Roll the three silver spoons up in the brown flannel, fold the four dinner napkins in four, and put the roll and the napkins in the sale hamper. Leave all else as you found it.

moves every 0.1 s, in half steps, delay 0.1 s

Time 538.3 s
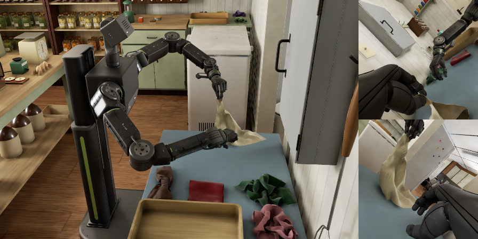C528 R551710585525591534552458574025t512521605i520558606m505558605r492534555l482533550e461682524 L546682648513586451478550584000t513464603i519455605m505455604r491464547l482465542e487636739

R474492471493500505500 L486432502498498498500
R467490462491500505500 L484416502
R462490455489500508500 L480406503496496499500
R460490455489500508500 L480404503
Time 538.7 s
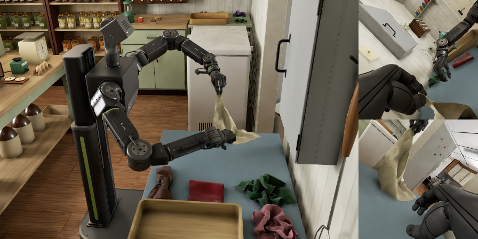C528 R548709581523592532553461575025t512521605i520558606m505558605r492534555l482533550e458680522 L545674648514586451478551583000t513464603i519455605m505455604r491464547l482465542e485631740

R460490457489500509500 L478416501496496501500
R461492463491500507500 L478432499496496501500
R462492469491500507500 L477454493
R463494477491500507500 L478472487498496500500
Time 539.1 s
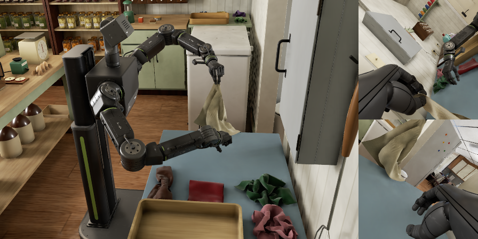C528 R542708575519594526555467577025t512521605i520558606m505558605r492534555l482533550e454677517 L542661648515585450476552582000t513464603i519455605m505455604r491464547l482465542e480625741

R463494481491500507500 L474484471
R463496483493500507500 L470488456500496500500
R464496485493500505500 L466492440500496500500
R462496487493500505500 L462492426
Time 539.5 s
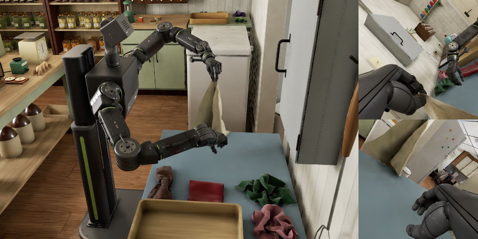C528 R537707571516596522556473578025t512521605i520558606m505558605r492534555l482533550e450674514 L539657645515585449475553581000t513464603i519455605m505455604r491464547l482465542e479621741

R462496487493500505500 L461494416500496500500
R462496489493500505500 L460494410500496500500
R464496491493500505500 L460494408500494500500
R467496492493500505500 L460494410
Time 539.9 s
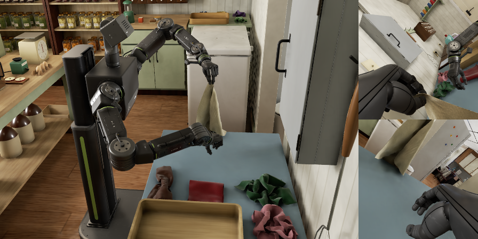C528 R531707569514597518557477579025t512521605i520558606m505558605r492534555l482533550e446672512 L534656633517585450473553581000t513464603i519455605m505455604r491464547l482465542e482615735

R471496494495500505500 L463496414500496498500
R473496495495500505500 L468496422500496498500
R478498499 L473498433
R484498498 L477498449
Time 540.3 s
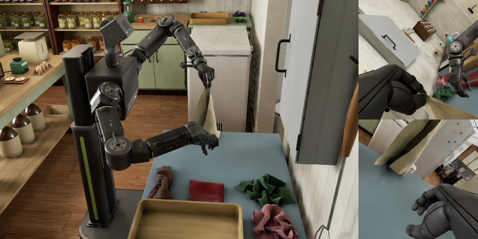C528 R526707567511598515557481580025t512521605i520558606m505558605r492534555l482533550e443670510 L529655619518585451471552580000t513464603i519455605m505455604r491464547l482465542e485608724

R488498502 L486498468498498500500
hold
L495498495
hold
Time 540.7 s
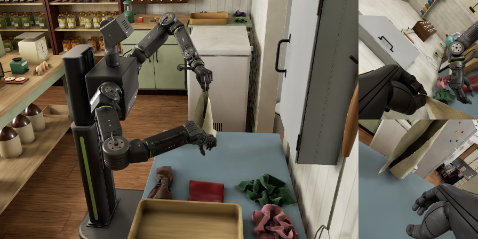C528 R524707567510598514557483580025t512521605i520558606m505558605r492534555l482533550e441669510 L526655613519585451470553580000t513464603i519455605m505455604r491464547l482465542e487605718

hold
hold
hold
hold
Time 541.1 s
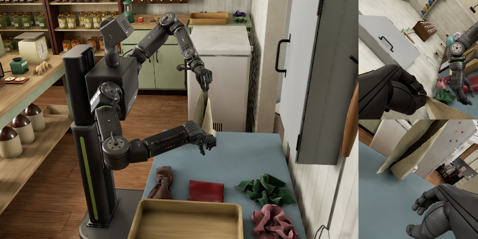C528 R524706567510598514557483580025t512521605i520558606m505558605r492534555l482533550e441669510 L526655612519585450470553579000t513464603i519455605m505455604r491464547l482465542e487605718

R500498502 L501500504
hold
hold
hold
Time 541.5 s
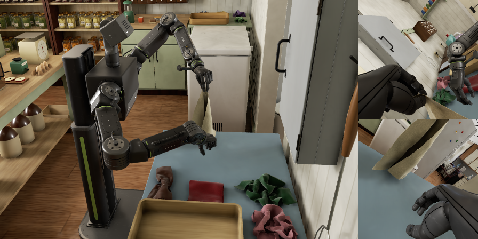C528 R524706567510598514557483580025t512521605i520558606m505558605r492534555l482533550e441669510 L526655612519585450470553579000t513464603i519455605m505455604r491464547l482465542e487605718

hold
hold
hold
hold
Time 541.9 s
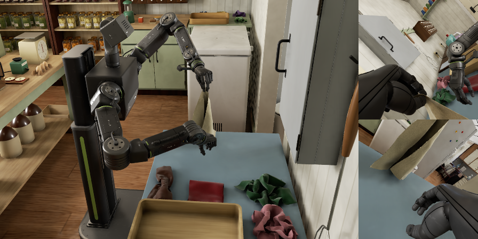C528 R525706567510598514557483580025t512521605i520558606m505558605r492534555l482533550e441669510 L526655612519585450470553579000t513464603i519455605m505455604r491464547l482465542e487605718

hold
hold
hold
R495498505504506503500
R491496507511512507500t500498500i500501500m500501500
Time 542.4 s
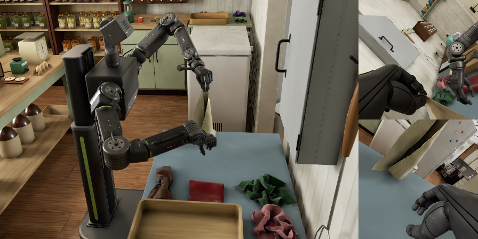C528 R525706567510598514557483580025t512521605i520558606m505558605r492534555l482533550e441669510 L526655612519585450470553579000t513464603i519455605m505455604r491464547l482465542e487605718

R487492510517518510500
R485492512522522511500i500502500m500502500
R482490514526526513500
R480492517528530512500t501499500
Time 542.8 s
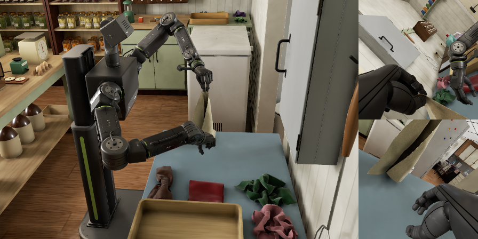C528 R523706568507598520564480574028t512519605i520559606m505560605r492534555l482533550e440668509 L526655612519585450470553579000t513464603i519455605m505455604r491464547l482465542e487605718

R478490519530532514500
R477492521530534516500t500498500i500501500m500501500
R477492523532534516500
R477492523533536518500t500498500i500502500m500501500
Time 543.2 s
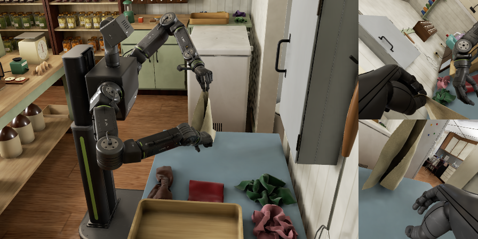C528 R520704571505594534577475559030t513518605i520561606m505561605r492534555l482533550e435667508 L526655612519585450470553579000t513464603i519455605m505455604r491464547l482465542e487605718

R475492525535536518500m500501500
R475492525535536518500m500501500
R473494528535536518500t500499500m500501500
R474494530534536516500t500499500i500501500m500501500
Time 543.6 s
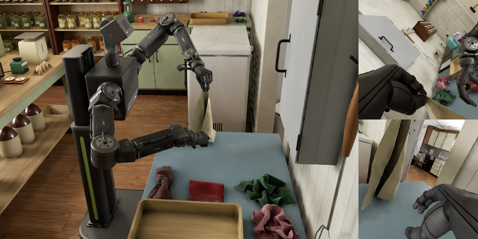C528 R517703575504587549588474539033t513517605i520562606m505562605r492534555l482533550e431665507 L526655612519585450470553579000t513464603i519455605m505455604r491464547l482465542e487605718

R474494530532536516500m500501500
R474494530532534516500t500499500m500501500
R476494531530532514500t500499500m500501500
R476494531530530514500t500498500i500501500m500501500
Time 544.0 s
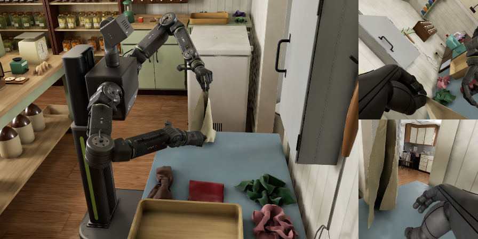C528 R513702580508578562596477517035t513516605i520563606m505563605r492534555l482533550e427663506 L526655612519585450470553579000t513464603i519455605m505455604r491464547l482465542e487605718

R476494533528526512500m500501500
R478494533524524511500i500502500m500501500
R480496533519520510500
R484496530517518508500t500499500m500501500e498518502
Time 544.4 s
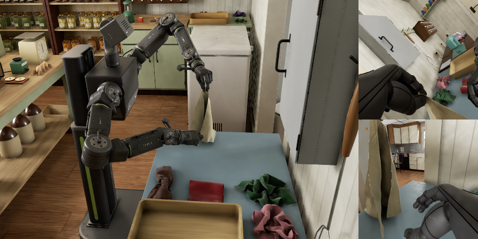C528 R510702584513569571599483499037t512514605i520564606m505564605r492534555l482533550e425664506 L526655612519585450470553579000t513464603i519455605m505455604r491464547l482465542e487605718

R486496530513514506500
R488498528511510505500
R489500528
R491506527
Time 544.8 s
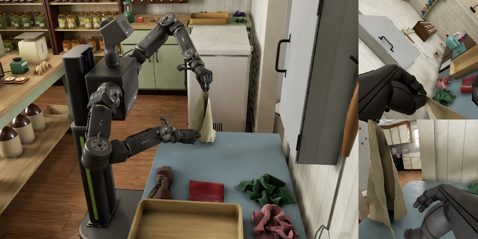C528 R508701589516564575599487490039t512514605i520565606m505565606r492534555l482533550e425667506 L526655612519585450470553579000t513464603i519455605m505455604r491464547l482465542e487605718

R491512527
R494520529
R494524529
R496528529
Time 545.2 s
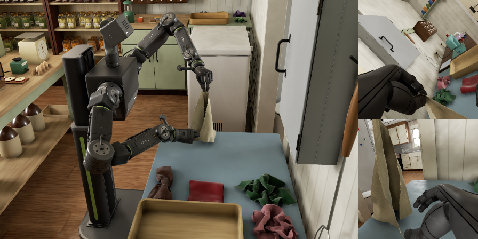C528 R507703593517563576599488489039t512513605i520565606m505565606r492534555l482533550e426672508 L526655612519585450470553579000t513464603i519455605m505455604r491464547l482465542e487605718

R496528529
R497528527
R499526526
R501524526t500501500i500499500m500499500
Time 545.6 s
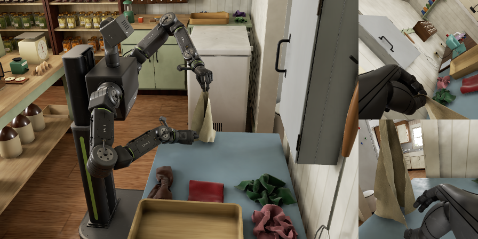C528 R507707597516563576599488489039t512513605i520565606m505565606r492534555l482533550e427678510 L526655612519585450470553579000t513464603i519455605m505455604r491464547l482465542e487605718

R503522526
R503520526i500498500
R503518526t500501500m500499500
R503516524i500498500
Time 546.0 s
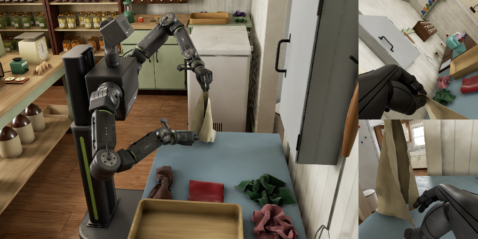C528 R507711601516563576599488489037t512514605i520564606m505564606r492534555l482533550e429684512 L526655612519585450470553579000t513464603i519455605m505455604r491464547l482465542e487605718

R503514520t501505499i500496499m500497499l500500499
R502512516t500501500i500499500m500499500l500501500
Rl500500501
Rl500500501
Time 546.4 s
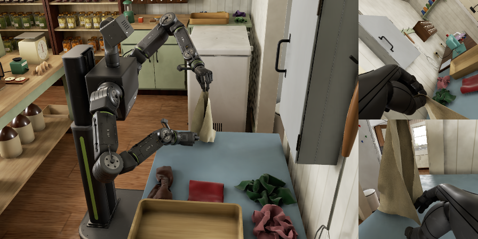C528 R508713604516563576599488489032t513517604i520561605m505562605r492534555l482533550e430688515 L526655613519585450470553579000t513464603i519455605m505455604r491464547l482465542e487605718

Ri500501500
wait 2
Rt500502500i500497500m500499500
Rt500507499i500495499m500496499r500500499l500500499
Rt500502500i500498500m500499500r500500501
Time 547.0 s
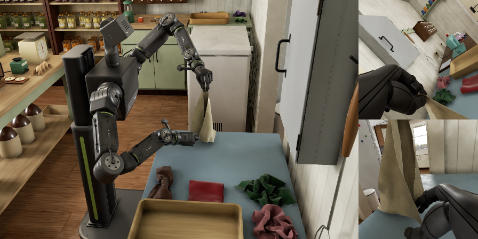C528 R508714605516563576599488489034t513516605i520562606m505563605r492534555l482533550e431689515 L526655613519585450470553579000t513464603i519455605m505455604r491464547l482465542e487605718

Rt500506499i500497499m500497499r500500499
R500498502t500500501i500499500m500498500r500500501
Rt500501500i500498500m500499500
Rt500505499i500497500m500497500r500500499l501500499
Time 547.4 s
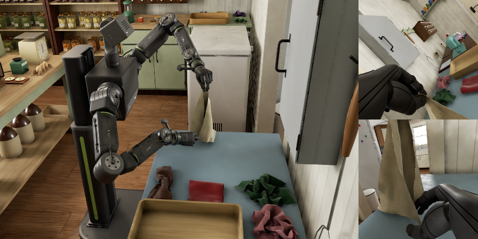C528 R508714605516563576599488489025t513521604i520558605m505559605r492534555l482533550e431689515 L526655613519585450470553579000t513464603i519455605m505455604r491464547l482465542e487605718

Rt500501500i499500500m500500501r500501500l501500500
Rt500505499i500498499m500498499r500500499
R500498502t500499501i500499500m500498500r500500501l500500501
Rt500501500m500498500
Rt500505499i500498500m500497500r500500499l500500499
Rt500501500i500501500m499500500r499500500l500500501
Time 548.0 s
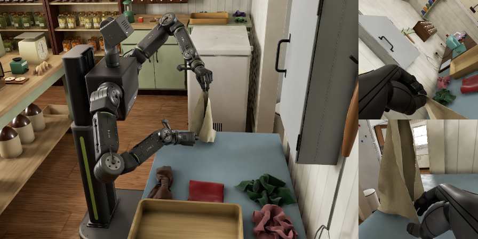C528 R509713605516563576599488489020t513524604i520556605m505556605r492534556l482533550e431689516 L526655613519585450470553579000t513464603i519455605m505455604r491464547l482465542e487605718

R498498502t500504499i500498499m500498499r500500499l500500499
Rt500499501i500499501m500498501r500500501l500500501
Ri500500501m500499500
Rt500504499i500498500m500498499r500500499l500500499
Rt500499500i500499500m500499500r500501500l501500500
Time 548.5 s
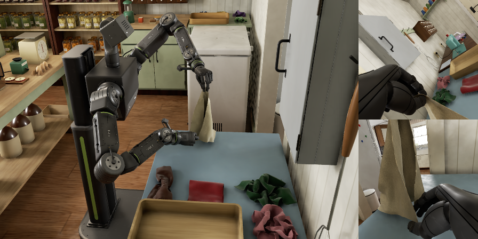C528 R509713605516563576599488489013t513528604i520554605m505553604r492534555l482533549e431689516 L526655613519585450470553579000t513464603i519455605m505455604r491464547l482465542e487605718

Rt500504499i500497499m500497500r500500499l500500499
Rt500498501i500499500m500500501r500500501l500500501
Rt500501500i500498500
Rt501506499i500497500m500498499r500500499l500500499
Ri499496499m500497499r500500497l501500498
Rt500504499i500498499
Ri500499500m500499500r500500498l501500498
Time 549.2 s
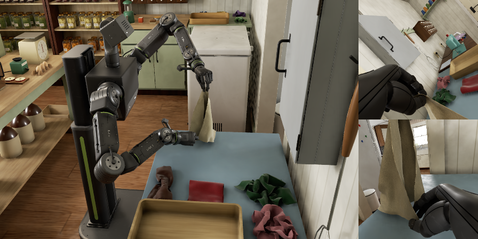C528 R509713605516563576599488489006t513532603i520550605m505551604r492534554l482533549e431689516 L526655613519585450470553579000t513464603i519455605m505455604r491464547l482465542e487605718

Rt500502500i500499500m500499500r500500498l500500498
Rt500505498i499497499m500497499r500500498l500500498
Rt501506498i499496499r500500498l500500498
Rt500505498m500497499r500500498
Rr500500498l500501498
